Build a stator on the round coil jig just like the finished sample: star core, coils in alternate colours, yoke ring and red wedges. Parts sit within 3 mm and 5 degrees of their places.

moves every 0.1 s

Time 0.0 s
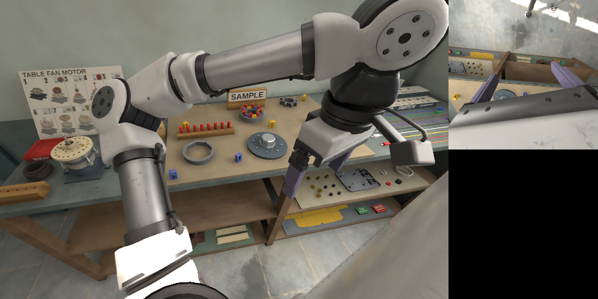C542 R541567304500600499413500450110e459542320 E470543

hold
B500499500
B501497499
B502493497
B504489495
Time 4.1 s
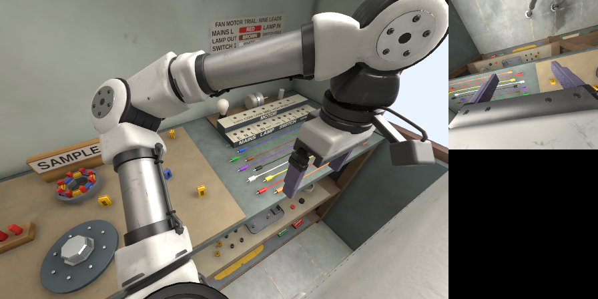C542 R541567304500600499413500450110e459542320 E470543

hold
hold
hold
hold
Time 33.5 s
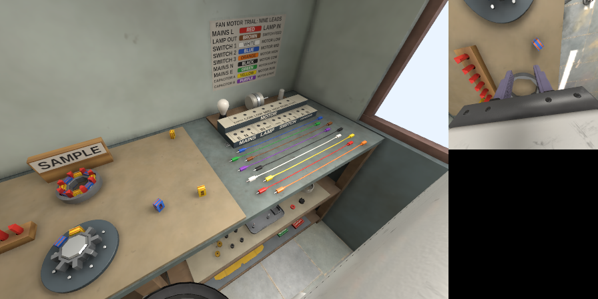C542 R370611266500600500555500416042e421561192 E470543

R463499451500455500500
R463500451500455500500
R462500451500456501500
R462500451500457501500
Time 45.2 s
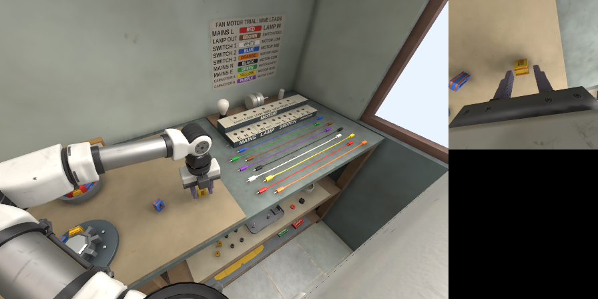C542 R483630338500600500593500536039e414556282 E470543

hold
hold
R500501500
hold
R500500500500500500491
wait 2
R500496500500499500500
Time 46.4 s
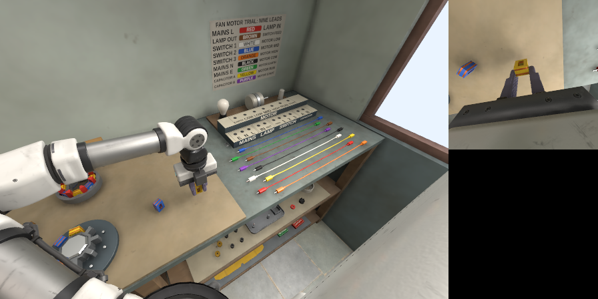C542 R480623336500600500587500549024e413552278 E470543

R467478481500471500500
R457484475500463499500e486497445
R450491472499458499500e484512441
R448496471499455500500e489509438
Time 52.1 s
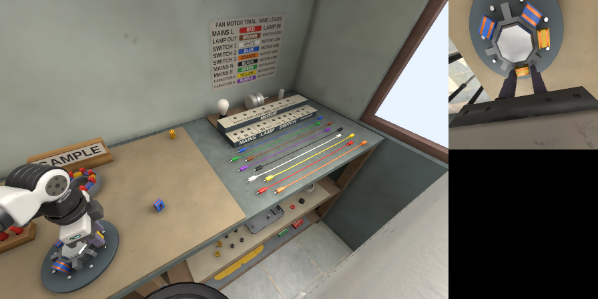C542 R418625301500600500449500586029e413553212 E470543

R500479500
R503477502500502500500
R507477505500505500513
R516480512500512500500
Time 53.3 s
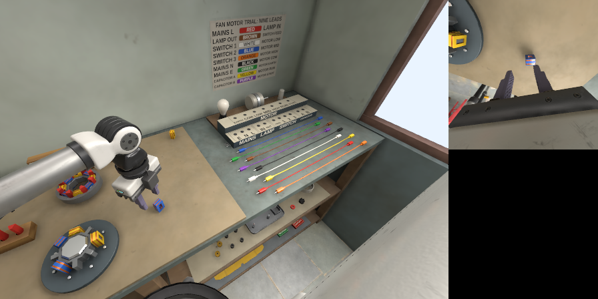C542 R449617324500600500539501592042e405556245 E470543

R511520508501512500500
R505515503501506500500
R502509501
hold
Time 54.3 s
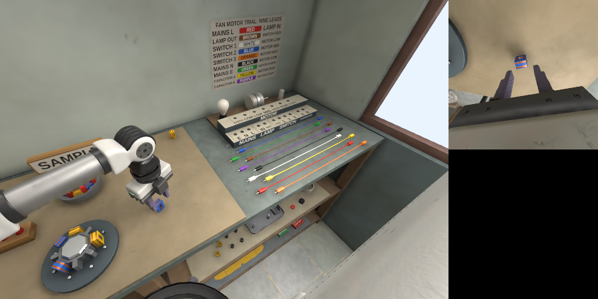C542 R452624326500600500550500587042e404560250 E470543

R499516499
R499519499500500499474
R500514499
R499506500
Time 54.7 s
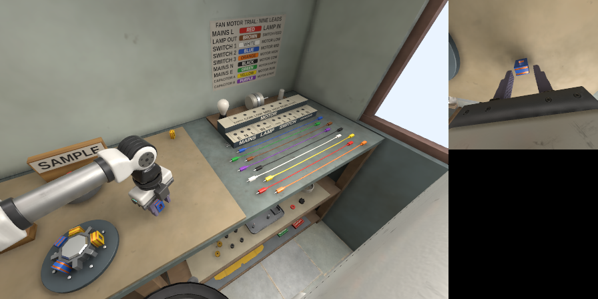C542 R452631326501600500550500587042e404563249 E470543

hold
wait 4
R500500500500500500491
hold
hold
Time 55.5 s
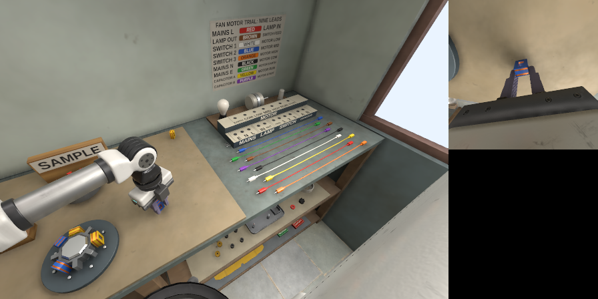C542 R452631326501600500550500587024e404564249 E470543

R500496500
R499491499500499500500
R496484494500498500500
R492480488500497500500
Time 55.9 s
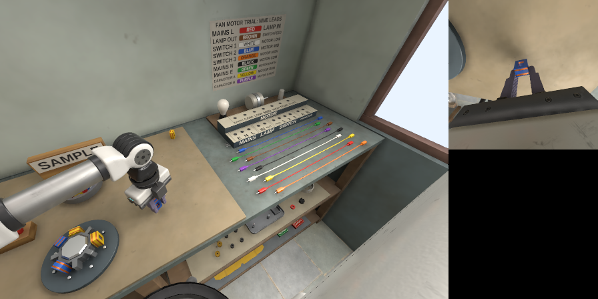C542 R451626324500600500548500588024e404562247 E470543

R485479477500495500500
R477482467500493500500
R470488458499491500500e507501441
R466495452499490500500
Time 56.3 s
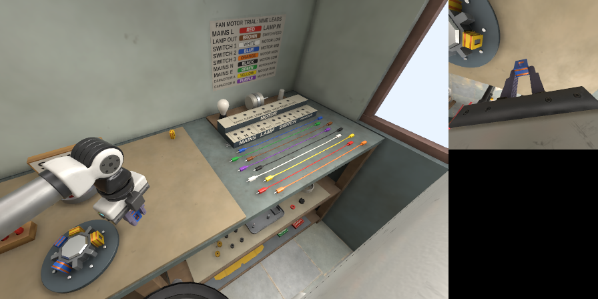C542 R440619309501600500538499593024e406559228 E470543

R466502453499490500500
R469506456499491500500
R476510465500493500500
R483512476500496501500
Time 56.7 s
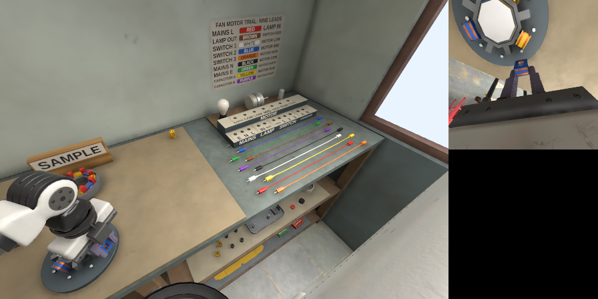C542 R428622292501600501526499597024e414563204 E470543

R490510487
R495507494
R498504498
hold
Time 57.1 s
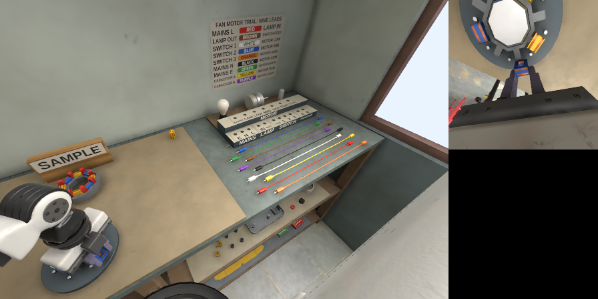C542 R426625289500600500526500597024e416565199 E470543

hold
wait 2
R499501500500499499500
R498503500
R495504501
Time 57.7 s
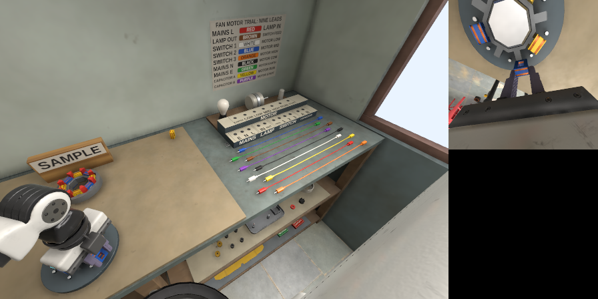C542 R425626289501600500525500597024e416565199 E470543

R493504502
R491502502
R490501502
R489500503
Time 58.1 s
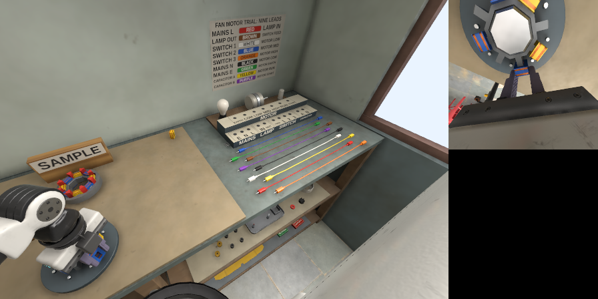C542 R422627290502600500525500597024e415566200 E470543

R487500504
R492499502
R496499501
hold
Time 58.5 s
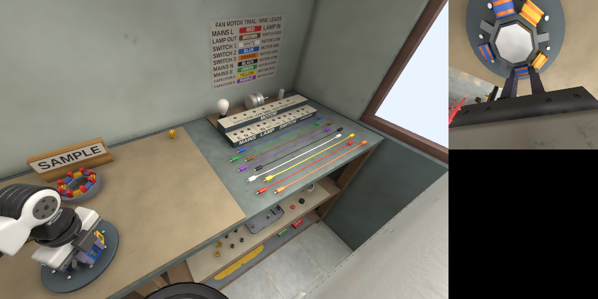C542 R420627291501600500525500597024e415566201 E470543

hold
hold
R500500500500500500500
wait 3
R500500500500500500510
R500500500500500500505
hold
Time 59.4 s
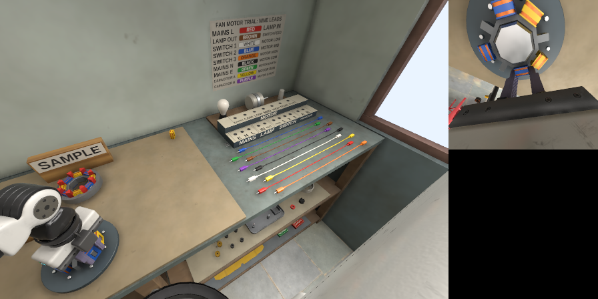C542 R420627291501600500525500597024e415566201 E470543

hold
R500499500
R499495500
R498490500
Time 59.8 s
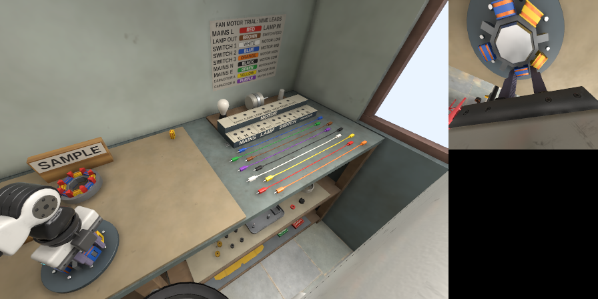C542 R419626291501600500525500597029e415566201 E470543

R499484500
R500480501
R501478502500498500500
R501480506500494500485
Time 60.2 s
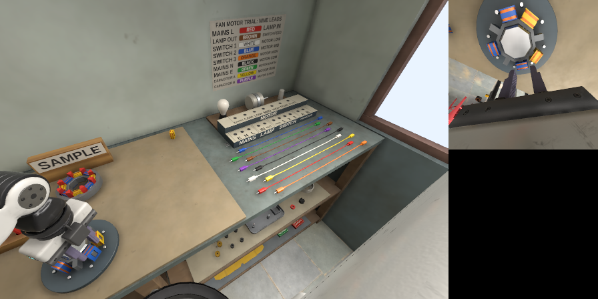C542 R419618291501600500524500597029e416561201 E470543

R503484512500487500500
R504492518500480500500
R504502521500472500500
R504512520500468500500
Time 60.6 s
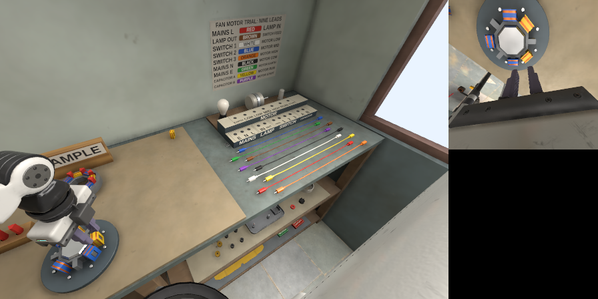C542 R421615298501600500495500600014e413556208 E470543

R504519516500467500500
R503523511501470501500e495502512
R501523506501477501500
R500519502500486500500
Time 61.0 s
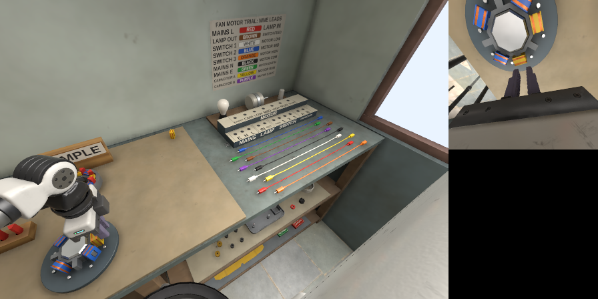C542 R422623303500600500454500589014e411555214 E470543

R500512501500494500500
R500507500500498500500
hold
hold
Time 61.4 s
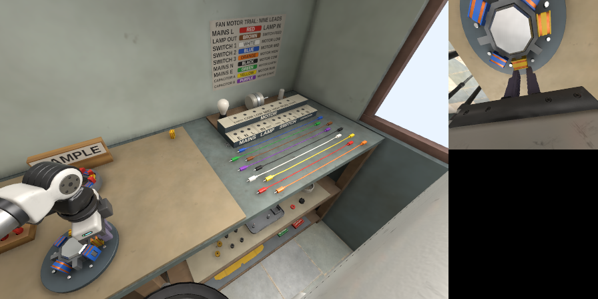C542 R422627303500600500449500586014e411556215 E470543

hold
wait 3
R499500500
R498500499
R496500498
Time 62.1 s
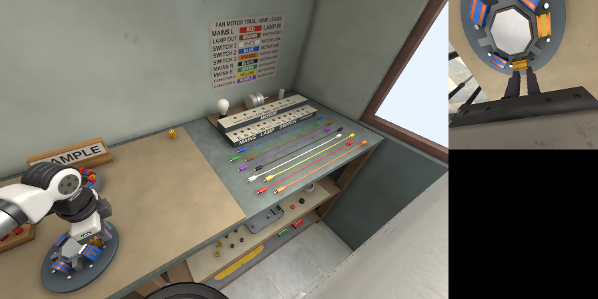C542 R421627303500600500449500586014e411556214 E470543

R496500498
R496500498
R496500498
R497500498
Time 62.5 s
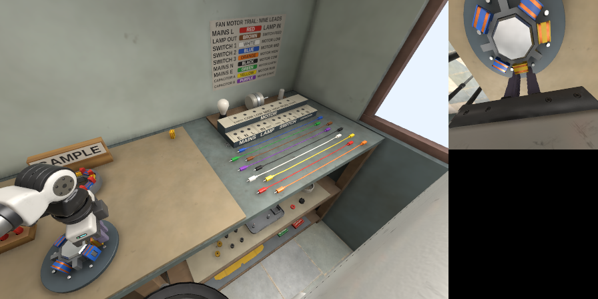C542 R420627302500600500449500586014e411557213 E470543

R498500499
hold
R499500500
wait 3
R500496500
R501492501
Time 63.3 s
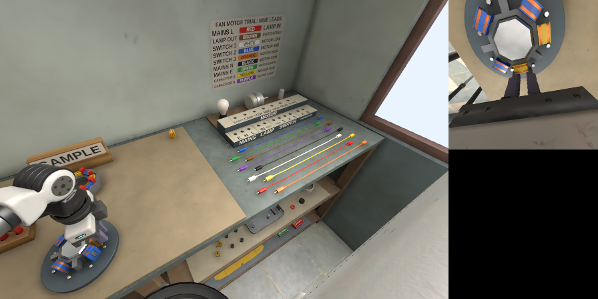C542 R419627302500600500449500586014e411556213 E470543

R502485501
R503480502
R503479506
R504481512500502500528
